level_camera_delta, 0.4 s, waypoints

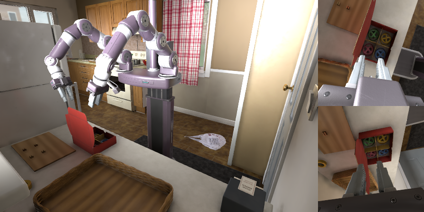R -518 310 922, 36 90 -24, 58 -1 81, 26. L -319 285 785, -40 89 19, 44 0 90, 27. Base. Camera 566, 0 36 93, 100 -1 0

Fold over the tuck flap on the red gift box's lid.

R493559454494502492497 L453513487512516520497 B500500500
